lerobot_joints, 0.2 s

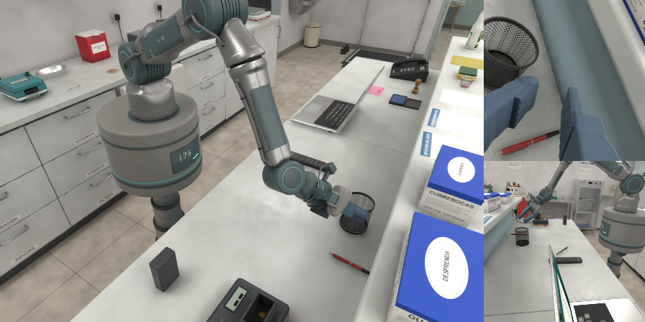R joints 15 56 94 105 42 3, 758 -23 1044, 67 50 -56, 74 -51 43, 30. Torso joints 371. Camera 802 -647 1613, -43 68 -59, 84 54 0
{"j1.pos": 14.7, "j2.pos": 56.0, "j3.pos": 94.5, "j4.pos": 105.4, "j5.pos": 42.5, "j6.pos": 3.3, "grip.pos": 33, "t1.pos": 370.7}

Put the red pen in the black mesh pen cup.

{"j1.pos": 15.3, "j2.pos": 58.4, "j3.pos": 96.5, "j4.pos": 117.7, "j5.pos": 46.2, "j6.pos": -1.4, "grip.pos": 33, "t1.pos": 370.7}
